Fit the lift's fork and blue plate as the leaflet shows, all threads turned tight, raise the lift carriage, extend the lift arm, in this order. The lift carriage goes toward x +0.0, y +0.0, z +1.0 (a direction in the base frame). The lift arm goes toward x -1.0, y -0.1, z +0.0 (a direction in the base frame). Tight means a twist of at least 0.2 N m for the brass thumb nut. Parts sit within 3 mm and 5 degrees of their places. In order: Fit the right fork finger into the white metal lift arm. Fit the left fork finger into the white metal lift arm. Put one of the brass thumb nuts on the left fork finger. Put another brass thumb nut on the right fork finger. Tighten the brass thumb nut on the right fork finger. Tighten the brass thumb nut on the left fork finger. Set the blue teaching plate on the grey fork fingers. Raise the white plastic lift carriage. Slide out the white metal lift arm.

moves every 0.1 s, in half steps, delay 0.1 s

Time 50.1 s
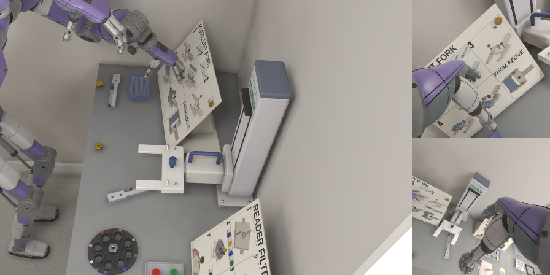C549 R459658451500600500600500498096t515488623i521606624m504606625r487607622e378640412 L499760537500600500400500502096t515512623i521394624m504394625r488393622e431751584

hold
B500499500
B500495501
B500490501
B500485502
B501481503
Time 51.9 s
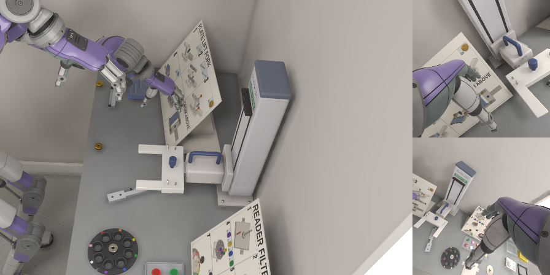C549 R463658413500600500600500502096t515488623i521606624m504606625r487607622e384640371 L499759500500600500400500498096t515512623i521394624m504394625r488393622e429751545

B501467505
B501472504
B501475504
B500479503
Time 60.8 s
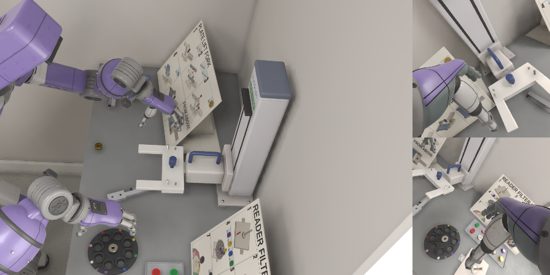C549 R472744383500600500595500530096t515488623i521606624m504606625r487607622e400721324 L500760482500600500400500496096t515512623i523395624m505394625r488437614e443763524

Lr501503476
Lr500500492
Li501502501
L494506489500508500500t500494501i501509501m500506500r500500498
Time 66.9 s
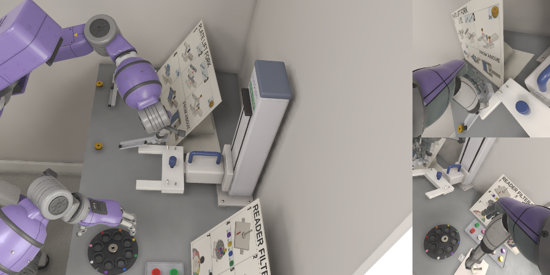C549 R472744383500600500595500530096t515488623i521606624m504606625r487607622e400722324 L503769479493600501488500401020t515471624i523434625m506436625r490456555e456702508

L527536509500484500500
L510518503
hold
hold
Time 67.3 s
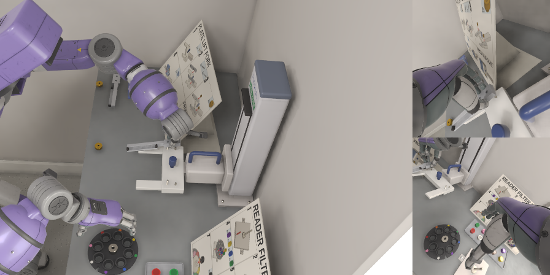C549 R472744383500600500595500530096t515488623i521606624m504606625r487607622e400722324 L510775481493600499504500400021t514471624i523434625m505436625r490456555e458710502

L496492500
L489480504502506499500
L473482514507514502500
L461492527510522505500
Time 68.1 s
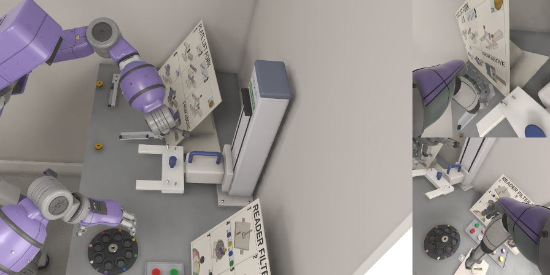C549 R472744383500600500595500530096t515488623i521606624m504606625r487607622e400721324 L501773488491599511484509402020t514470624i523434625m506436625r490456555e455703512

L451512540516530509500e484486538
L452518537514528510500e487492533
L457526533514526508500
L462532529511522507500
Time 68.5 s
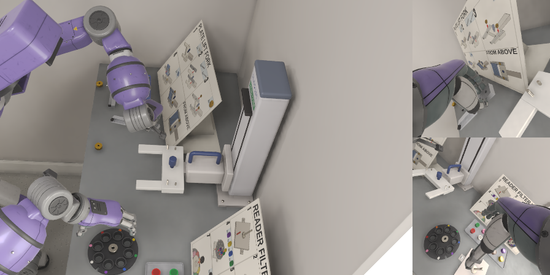C549 R472744383500600500595500530096t515488623i521606624m504606625r487607622e400722324 L491776497490597524462518409020t514470624i523434625m506436625r490456555e452699520

L469540525510520505500t504465485i498521492m499518491
L472546521508518505500
L473552519508516505500
L477556517508512504500e508526499
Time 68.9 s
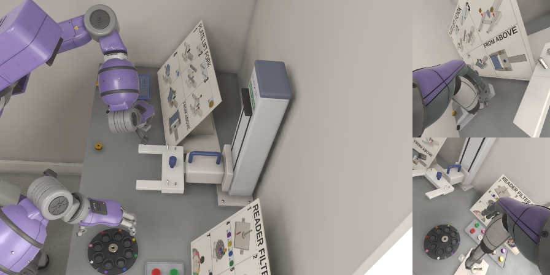C549 R472744383500600500595500530096t515488623i521606624m504606625r487607622e400722324 L484784503491594532448523418020t513471624i524434625m505436625r490456555e452702524

L480554516506510504500e509524495
L485550512505510502500t507464485i496523491m501517492
L491542505t508475487i497515495m501506499
L496534501m500509498
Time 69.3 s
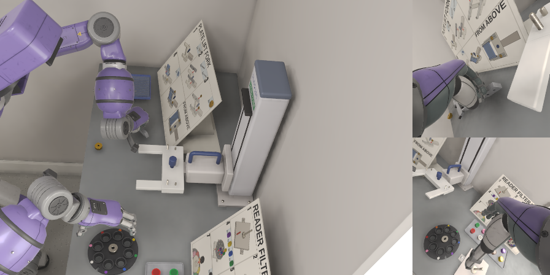C549 R472744383500600500595500530096t515488623i521606624m504606625r487607622e400722324 L480794507491592537441525423000t514453619i522448621m505448619r490456555e453707523

L500520500t501512505i502491504m500494505r500503511
L498508501t500507505i501496503m500498504
hold
Lt500499502i500502501m501503501
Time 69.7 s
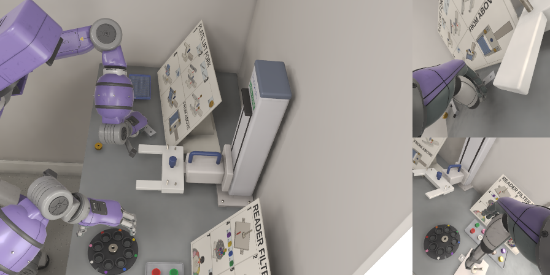C549 R472744383500600500595500530096t515488623i521606624m504606625r487607622e400722324 L479799507491592538440526424000t515456621i523444624m505446623r490459561e454711523

L500500500t500496500i500504500m500504500
Lt500497500i500504500
Ri501500500m501500500r500484501 Li500505500
Ri502500500r500456492 Lt501491497i499503499m500504498r500500499
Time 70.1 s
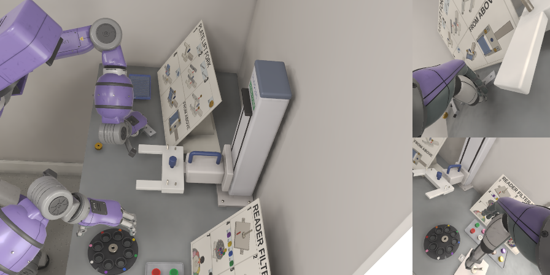C549 R472744383500600500595500530096t515488623i521606624m504606625r487607622e400722324 L479799507492592538440526424000t515458624i523446625m506448625r490459566e454711523

Ri502500500m502500500r502438465 Lt503476490i498510495m499511494r500500497
Rr503452448 Lt505464480i496516491m498518489
Rr502478457 Lt505465479i496517491m498518489r500500497
Li495516492r500500497
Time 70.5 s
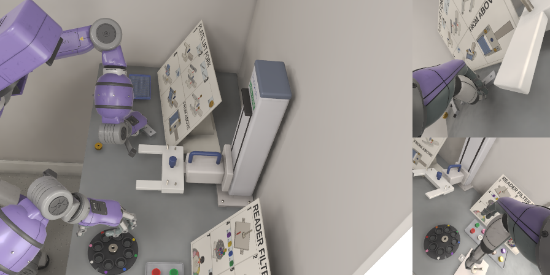C549 R472744383500600500595500530096t515488623i523606624m506606625r489543590e400722324 L479799507492592538440526424000t516453623i524448624m506450625r490459564e454711523

Rr500499493 Lt504470481i495514493m498515491r500500497
R501500502t500501500i501495501m500498500r500501496 Lt503473482i496513493m498514491r500500497
R503506518t500507501i501490501m500493500 L499486503t501481488i496508496m498510494r500499497
R504516544t500511501i500486501m500488500 L495470510t499495497i497502500m498501500
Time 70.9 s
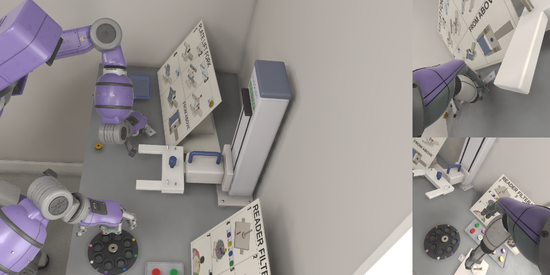C549 R472744383500600500595500530096t515488623i523604625m506606625r490539567e400722324 L479799507492592538440526424000t517442618i526453622m506457620r490459560e454711523

R507528576t500514501i500488500m500488500 L484464538t498503500i499498501m498495502r500500499
R511536603t500512500i500489500m500488500 L471472571t498521505i501488503m499480505r500501504
R512540617t500511500i500489500m500488500 L461480596498506501500t499534507i502477504m499471506r500502507e438484602
R511542620500498500500t500513500i500488500m500488500 L455482609496512500500t499534507i503478504m499474505r500501506e406506636
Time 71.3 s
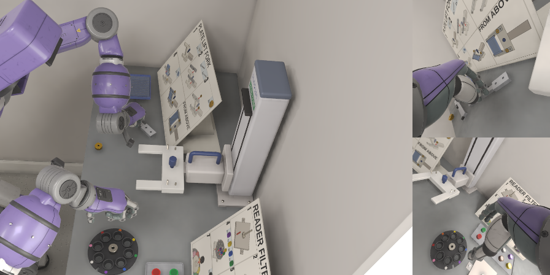C549 R474749396500600500595500530072t515503624i524588625m506592625r490540566e414726328 L476793514492592538440526424000t516444617i525450624m504455620r490459559e450706531

R511538615t500512500i500495500m500488500e606530571 L453482609491522499500t499528504i502484501m501481502r500500504e366524655
R511538614499496498500t500504500i500496500m500495500 L453482607489532498500i499493499m501492500e328528652
R509534599499494498500t500503500i500498500m500496500 L458484593489534498500t500505500i497497499m502497500e309540627
R508532583500494500500t500502500i500497500 L464490575489532498500e300574594
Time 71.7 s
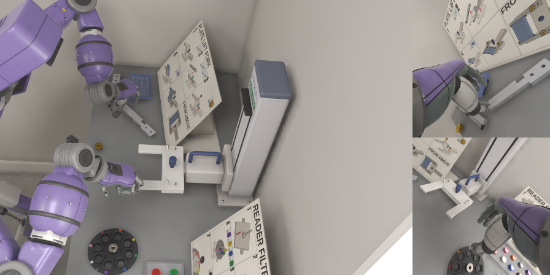C549 R476757420500600500595500531048t515516624i524578626m506578625r490540566e437733342 L468789536497594533429522433038t515480624i528427627m505426625r490460566e424708561

R508526572502494499500t501514498i499492499m500493498r500500498 L471490564489528498500e298600559
R507526574502494499500t500501500i500499500m500499500r501500500 L471492564487530499500e292624527
R509526580501492497500i500502500 L470490569485536501500t500499500i499501499e302616491
R509532586499490498500r500500501 L467492577485540501500e330580468
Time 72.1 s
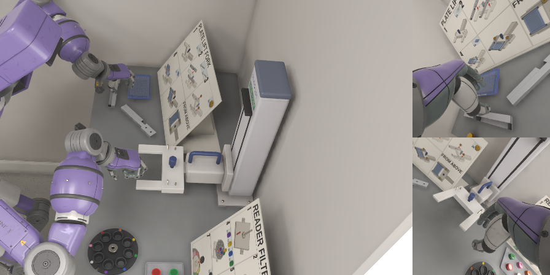C549 R478763437500600501594500535035t516523624i523572625m506574624r490540565e448738356 L462787550505597524416517448041t515481624i525426626m506426625r490460566e383727575

R511536596499490498500 L466490581484548502500t500499500m501501500e359540461
R510538605502488499500 L465490584481554505500e400508467
R510540612502488499500 L472494574482550503500e441492479
R512542617501486497500 L478502562484544502500e473490491
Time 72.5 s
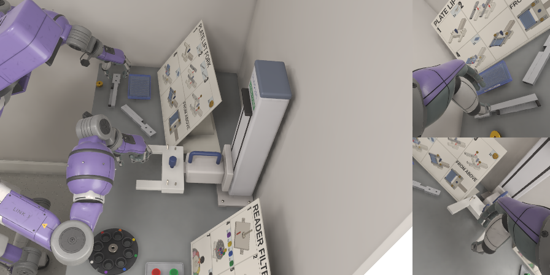C549 R480770456501600500591499542044t515517624i524576625m506576625r490540566e456742372 L455785565507599510403509476039t515480624i524427625m506426625r490460566e354738569

R514540617501484497500 L489520538490528502500
R513542619503482497500 L496536518496514500500
R512540617503482497500 L501534504500504500500
R512542617503480497500e499510594 L500518500
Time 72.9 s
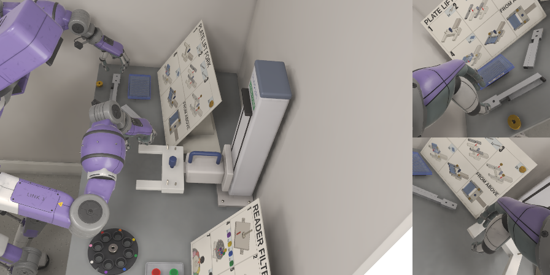C549 R483778480501600501586498552044t515517624i524576625m506576625r490540566e460746393 L453789574507600500400507497038t515480624i524427625m507427625r490460566e351736568

R512540617503478497500e494504592
R512542617503476497500e492490593
R510536601503480497500e494472581
R511528579504484499500e495466566
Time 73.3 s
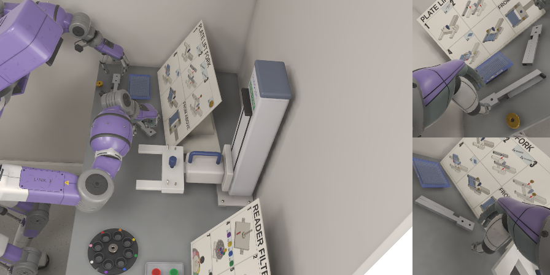C549 R486787505502600502577497564044t515517624i524576625m506576625r490540566e459747413 L453791574507600501400507497038t515480624i524427625m507427625r490460566e352736568

R507514547504490499500e495480538
R503506520
hold
R504500499
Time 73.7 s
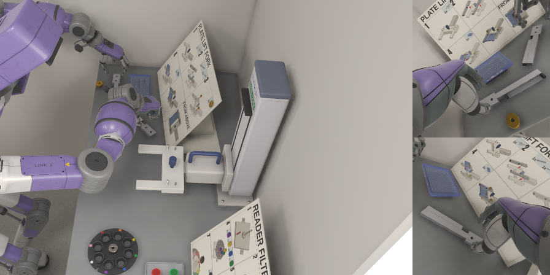C549 R487791516503600503571496570044t515517624i524576625m506576625r490540566e458742422 L453791574507600500400507497038t515480624i524427625m507427625r490460566e352736568

R502498499500500500500
hold
hold
L502510499
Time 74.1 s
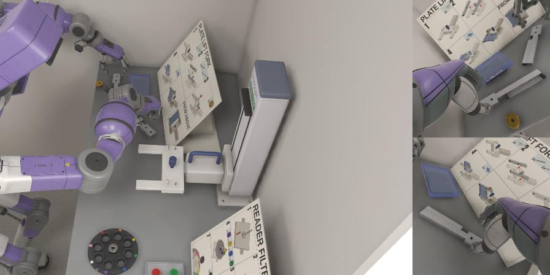C549 R487791516503600503571496570044t515517624i524576625m506576625r490540566e458742422 L453791574507600500400507497038t515480624i524427625m507427625r490460566e352736568

L503526501500502500500
L503538501
L503540501m500501500e510506503
L504536499t500496500i500505500m500505500
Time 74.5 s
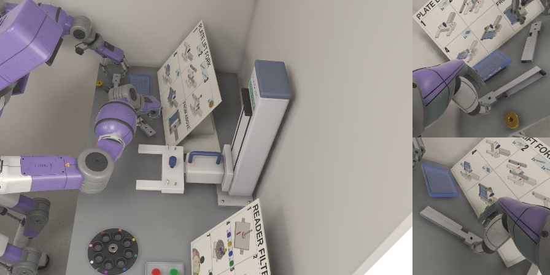C549 R487791516503600503571496570044t515517624i524576625m506576625r490540566e459742422 L453795574507600500400507498038t515480624i524427625m507427625r490460566e353735569

L503528501
L501518502t500496500i500505500m500505500
L500510500t500496500i500505500m500505500
Lt500496500i500505500m500505500
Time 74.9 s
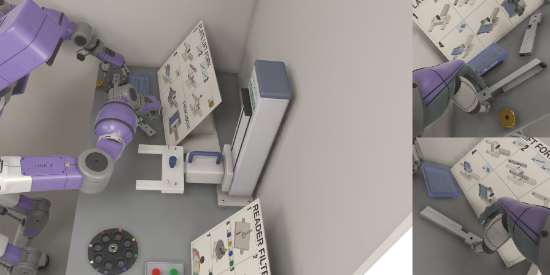C549 R487791516503600503571496570044t515517624i524576625m506576625r490540566e459742422 L453801574507600500400507498030t515477624i524432625m507431625r490460566e354736569

L500504500498500501500i500505500m500505500
Lt501500500i500501500m500506500
Lt501490498i499504499m499504498r500500499
Rt500502500m500499500 Lt503475492i498511496m499510495r500500497
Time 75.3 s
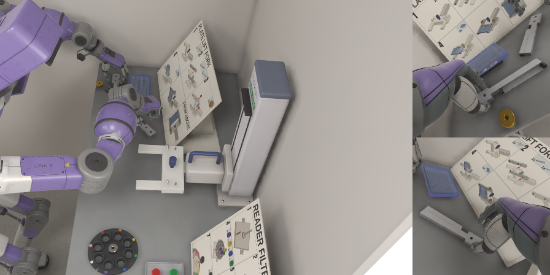C549 R487791516503600503571496570044t515517624i524576625m506576625r490540566e459742422 L454801574507600500400507498026t515476625i524435626m507436626r490460566e355736570

R502492489t500504500i500499500 L502492493t504462485i497517494m499515492
R506480470t500509499i500496500m500496499r500500498 L507470480t505461484i497518493m499517492r500500497
R511460443t500503500i500498500m500499500r500499500 L519440459i497519493m499518491r500500497e500502500
R512444419t500498500r500500501 L527418441e512500504
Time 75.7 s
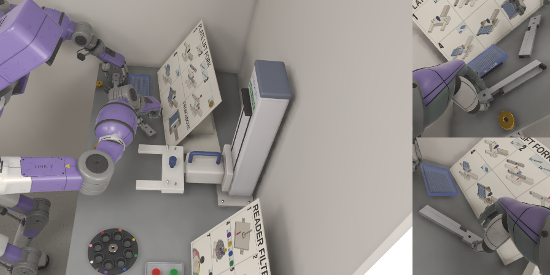C549 R488789513503600503571496570039t515521624i524575625m506575625r490540566e459742419 L454799573507600499400507498022t515473624i523436625m506437625r490460563e355736570

R514438405r500500501 L532406430r500500497e521492509
R514440401500502500500 L534404425r500499497e535484514
R514450396499504503500 L535404423e545484517
R514460390499508503500 L535404423500502500500e560480518
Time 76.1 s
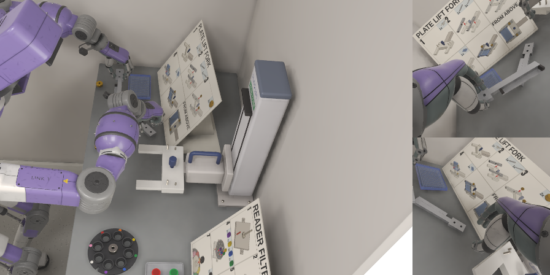C549 R490777496504600504572495570040t515519624i524574625m506574625r490540566e463736401 L460781559507600500400507498022t515474624i522436625m506437625r490460559e358734571

R515474387499510503500 L535412423500504500500t504462483m499517492r500499498
R515484387499512503500 L537424418500508500500
R517492387499514503500e476492407 L540438412498514501500
R517498380496516501500e469492405 L544448407498520501500r500499499
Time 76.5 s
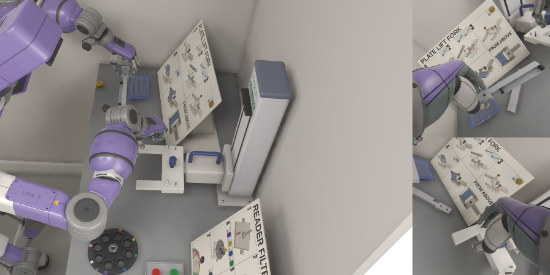C549 R493771473503600503576495565040t515519624i524574625m506574625r490540566e461734381 L467763543507600500400507500022t515473624i522436625m506437625r490458557e372729575

R517500380496516501500e463490407 L546462401498526501500
R515498381499518503500e458490411 L548476394498532501500
R517490380499520503500 L550488389498536501500
R517484385499522503500 L550494387497538499500e598454476
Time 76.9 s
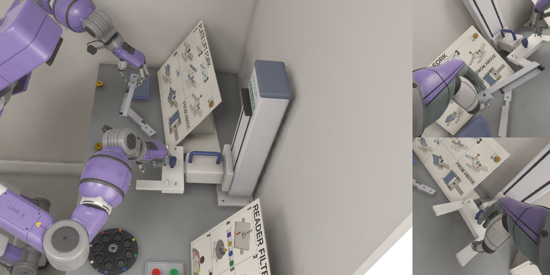C549 R496771448503600502583497555040t515519624i524574625m506574625r490540566e453732361 L476755522506600498402506518022t515473624i522436625m506437625r490457556e391719575

R518480384497526503500 L551498387497540499500e598456470
R518480382497528503500 L553502386497542499500t503463484e602464459
R515480398499526503500 L552508389496546501500e599472452
R510482419499522503500 L552512389496550501500
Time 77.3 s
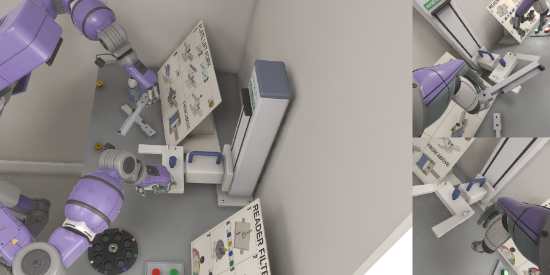C549 R499767424501600500592499540040t515519624i524574625m506574625r490540566e442729347 L486754499505600496411506544022t515473624i522436625m506437625r490457556e412710568

R506490453499512503500 L551520391497552499500
L552528393497556499500
L551536396496560501500
R500500500 L551542396496566501500
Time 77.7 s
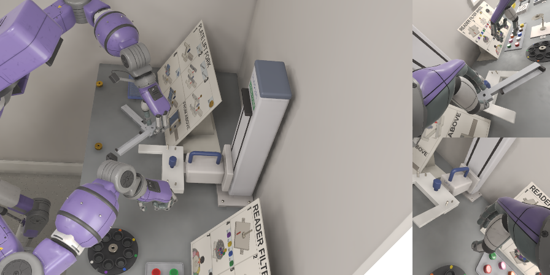C549 R500764413500600500595500530040t515519624i524574625m506574625r490540566e437728342 L496758476502600494433506574022t514473624i522436625m506437625r490457556e432709555

L548546401498566501500
R500500500 L549548398498570501500e585558374
L542550412496560501500e569552376
L527552436498542501500
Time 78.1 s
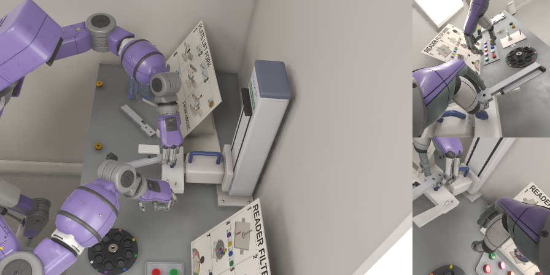C549 R500764413500600500595500531040t515519624i524574625m506574625r490540566e437728342 L506767455496600493474506596022t514473624i522436625m506437625r490457556e451720533

L513542467499522498500
L507516489499508498500
hold
hold
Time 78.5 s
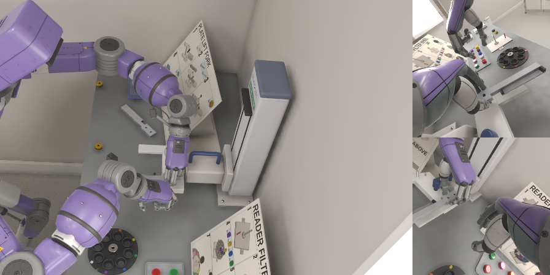C549 R500765413500600500595500531040t515519624i524574625m506574625r490540566e437728342 L509775445494600492494507600022t514473624i522436625m506437625r490457556e456727519

hold
hold
hold
L501498502
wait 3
L504502499501502504500
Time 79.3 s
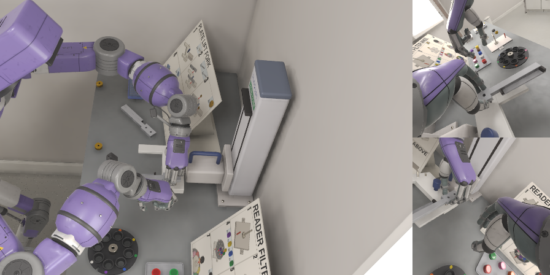C549 R500765413500600500595500531040t515519624i524574625m506574625r490540566e437728342 L509775446494600492494507600022t514473624i522436625m506437625r490457556e456726519

L504506499503504507500
L503508497
L501506497501502502500
L500508500
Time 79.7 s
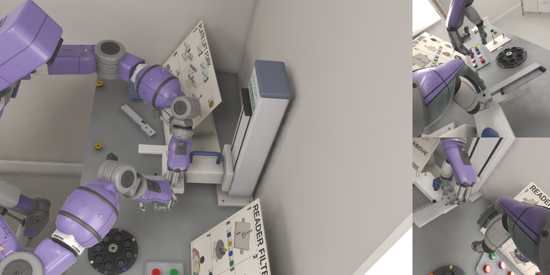C549 R500765413500600500595500531040t515519624i524574625m506574625r490540566e437728342 L510776446491599494496506600022t514473624i522436625m506437625r490457556e457727516

L498510501
L500514500
L500516500
L500518500
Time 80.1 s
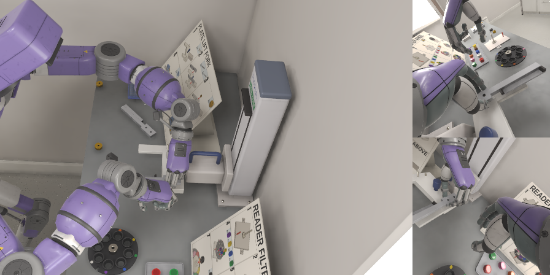C549 R500765413500600500595500531040t515519624i524574625m506574625r490540566e437728342 L510779446491599494496506600022t514473624i522436625m506437625r490457556e457728516

L500518500
L500516500
L500514500
hold
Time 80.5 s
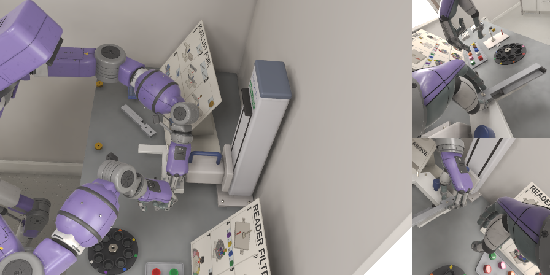C549 R500765413500600500595500531040t515519624i524574625m506574625r490540566e437728342 L510782446491599494496506600022t514473624i522436625m506437625r490457556e457730515

L500504500
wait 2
Lt501480494i500510497m499509497
Lt500501500i500501500m500501500
Li500499500m500499500
Lt500501500i499498500m500499500
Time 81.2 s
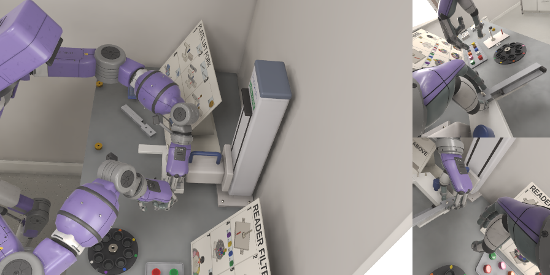C549 R500765413500600500595500531040t515519624i524574625m506574625r490540566e437728342 L510783445491599494496506600023t514474624i523436625m506436625r490457556e457731515

Lt500501500i499498500m500498500
Lt500502500i499497500m500498500
L500502500t501508500i500492500m500491500r500501504
Lt501510500i501492500m500491500r500502506
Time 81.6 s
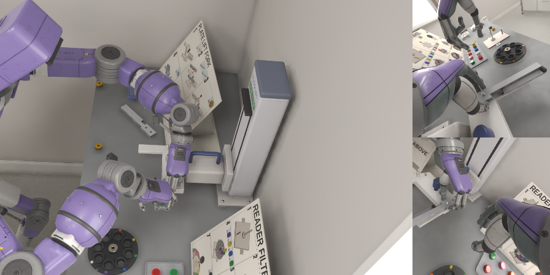C549 R500765413500600500595500531040t515519624i524574625m506574625r490540566e437728342 L510783446491599494496506600028t514476624i522433626m506433625r490457556e457731515

Lr500503507
Lt501507501i501497500r500501505
Lr500500504
Lt501503501
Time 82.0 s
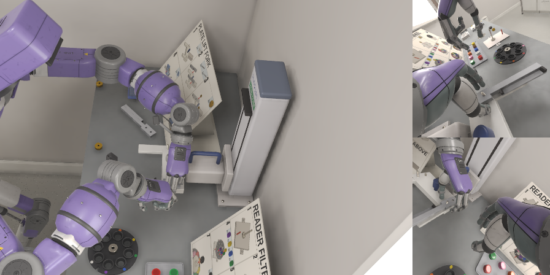C549 R500765413500600500595500531040t515519624i524574625m506574625r490540566e437728342 L510783445491599494496506600044t515484624i523425626m506425625r490460564e457731515

hold
L501502502t501501500
L500492500
L500476500t501501500
L493466503500502500500t500505500i500494500m500494500
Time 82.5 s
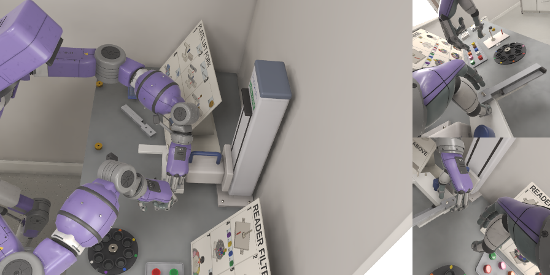C549 R500765413500600500595500531040t515519624i524574625m506574625r490540566e437728342 L510782445491599494496506600045t515485625i523425626m506425625r490459565e457731515

L480470510500504500500t500506500i500491500m500491500e496478523
L469482525499512498500e489484538
L463496548501520497500t500503500e484494549
L463504572502528495500e480502555
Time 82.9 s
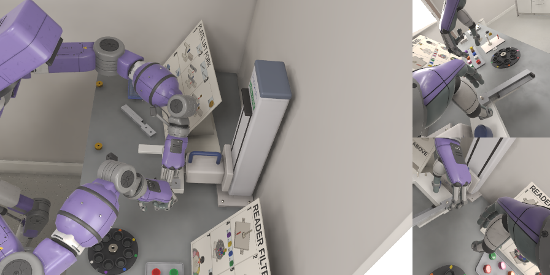C549 R500764413500600500595500531040t515519624i524574625m506574625r490540566e437728342 L505777449492600495502506600059t515490625i523416626m506416625r490459565e456727520

L470504590502534495500e477504553
L476502601500536496500e478502549
L477502605501538497500
L478504607503538497500
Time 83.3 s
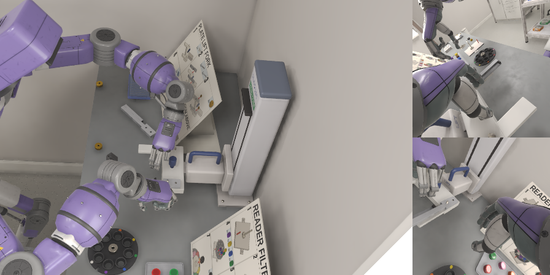C549 R500765413500600500595500531040t515519624i524574625m506574625r490540566e437728342 L500777468495600497525504597060t515491625i523416626m506416625r490459565e452727531

L478506607503538497500
L479516604502538495500e480502533
L482524601500536496500e481504529
L485536597501536497500e487510518
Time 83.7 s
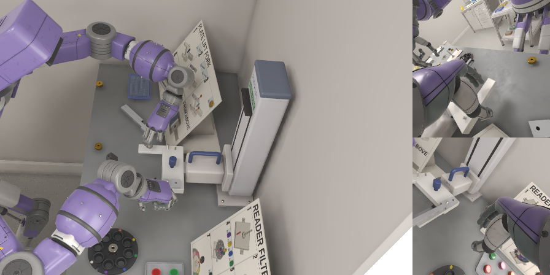C549 R500765413500600500595500531040t515519624i524574625m506574625r490540566e437728342 L496779486498600499547502588060t515491625i523416626m506416625r490459565e447728539

L488548592502534499500e489516511
L490550581502530499500e492516507
L490542566501524497500
L495526543501516497500
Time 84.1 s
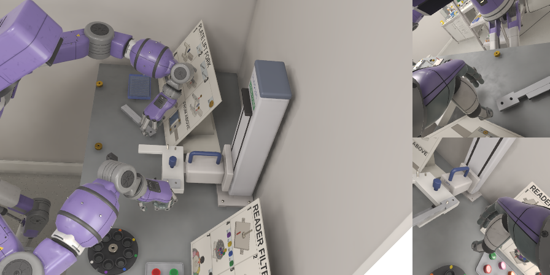C549 R500765413500600500595500531040t515519624i524574625m506574625r490540566e437728342 L493789507500600499568501573060t515491625i523416626m506416625r490459565e445731542

hold
hold
L500500500
L500500500
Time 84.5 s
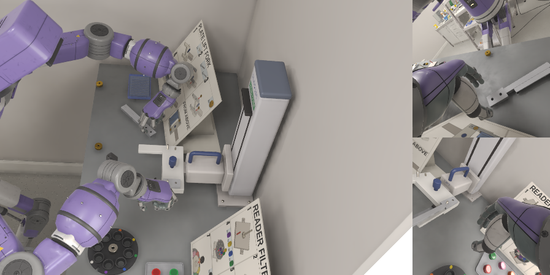C549 R500765413500600500595500531040t515519624i524574625m506574625r490540566e437728342 L493791511501600500572500570060t515491625i523416626m506416625r490459565e444732543

Li500499500m500501500
Lt500505501i499493501m499512496
Lt500513500i496486500m499529481
Lt500518499i494484499m499535463
Lt500516498i494486497m500526461
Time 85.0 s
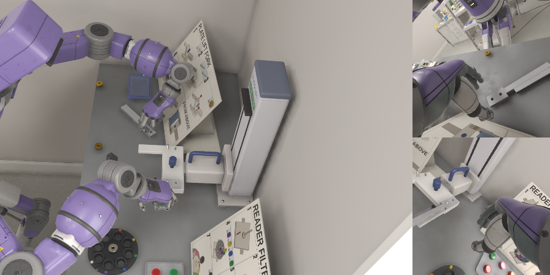C549 R500765413500600500595500531040t515519624i524574625m506574625r490540566e437728342 L493791511501600500572500570062t515496625i522408626m506430619r490459565e444732543

Li496492498m501512472
Lm501504488
Li499499500m501502493
Lm500500495
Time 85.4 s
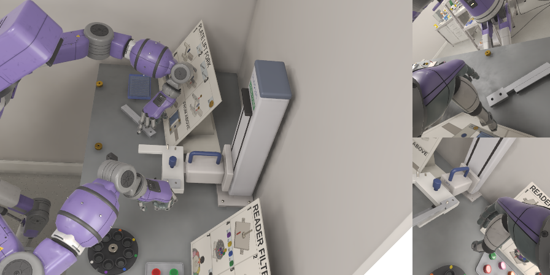C549 R500765413500600500595500531040t515519624i524574625m506574625r490540566e437728342 L493791511501600500571500570072t515512623i516394624m506456579r490459565e444732543

Lt500495501i499511502
Lt500489501i500512501
Lt500487501i500512500
Lt500487500i500506499
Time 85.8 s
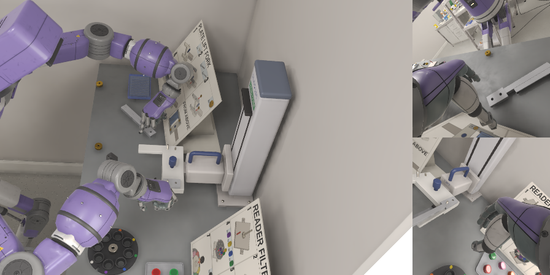C549 R500765413500600500595500531040t515519624i524574625m506574625r490540566e437728342 L493791511501600500571500570062t515507624i515404627m506456574r490459565e444732543

Lt500488500i500508499
Lt500487500i500512500
Lt500488500i500512500
Lt500496500i500503500
